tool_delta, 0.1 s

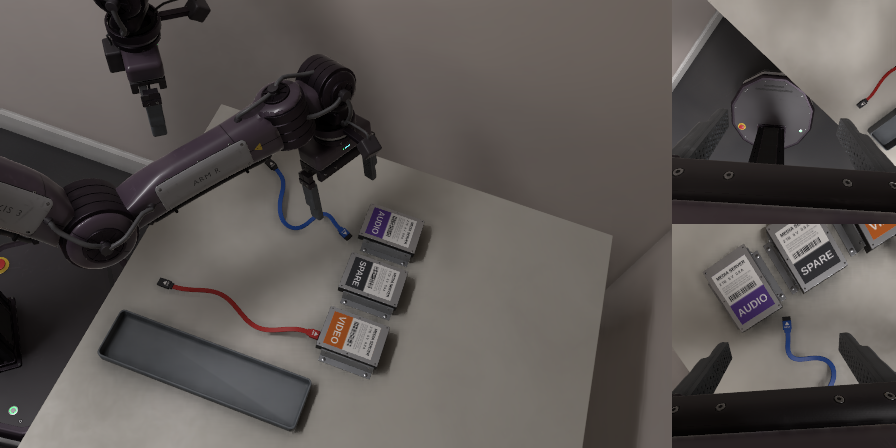R 88 873 572, 21 95 -22, -73 0 -68, 109. L -211 754 644, 0 100 0, 32 0 -95, 110. Camera 985, 7 86 50, 100 -9 0

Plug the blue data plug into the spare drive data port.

R500502516500500499460 L500500500500500500500
